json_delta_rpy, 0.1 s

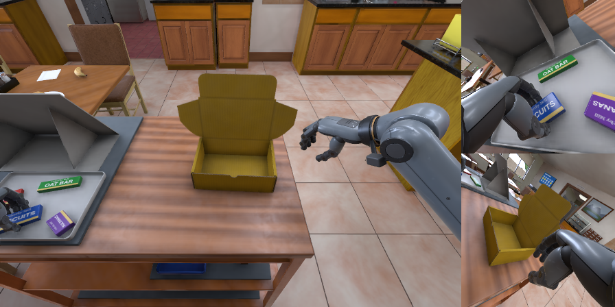R 531 -223 1009, 19 17 -97, 74 62 26, 29, tips 16 24 124, 26 70 124, 6 70 125, -15 70 121. L 409 572 882, 1 -1 -100, -90 -43 0, 45, tips 16 -13 123, 26 -74 125, 6 -75 124, -15 -74 121. Base. Head 0 45. Camera 130 -1 1398, 71 0 -71, 0 -100 0

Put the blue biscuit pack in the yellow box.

{"right": {"grip": 0.30}, "left": {"position": {"x": -0.2, "y": -0.6, "z": 10.1}, "grip": 0.31, "thumb": {"thumb_x": 0.1, "thumb_y": -1.0, "thumb_z": 0.7}, "ring": {"ring_x": 0.0, "ring_y": 1.0, "ring_z": 0.0}}}
